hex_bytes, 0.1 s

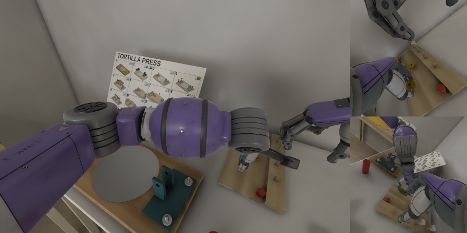R 295 265 240, 0 100 0, -86 0 51, 67, tips 16 4 125, 24 84 125, 6 89 125, -10 41 66. L 202 386 295, 0 100 0, -55 0 -83, 23, tips 15 -26 124, 24 -65 125, 6 -64 126, -10 -42 58. Base. Camera 445, 0 59 81, 100 0 0

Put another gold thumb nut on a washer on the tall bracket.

7648718B07FF7FE8DF6858018388047FF7F48008007DB8038008008006CA8607C5800800800EA18008008008008008008008008008007F37F0800800800
